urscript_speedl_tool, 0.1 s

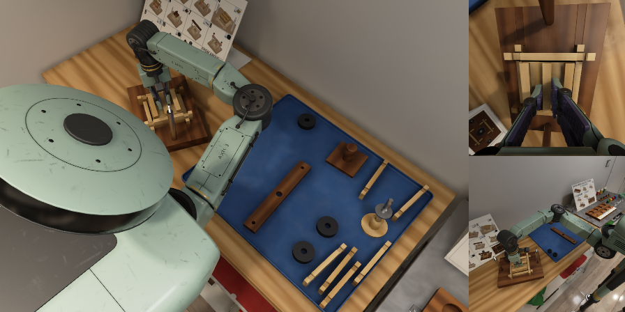R -204 966 887, 9 100 0, -94 9 -32, 14. Base. Camera 1046, 2 82 57, 100 -2 0

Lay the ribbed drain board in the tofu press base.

speedl(in_tool([0.006, 0.014, 0.037, -0.09, -0.09, 0.02]), a=5)
rq_move(255)
set_base([0.000, 0.000, 0.00])
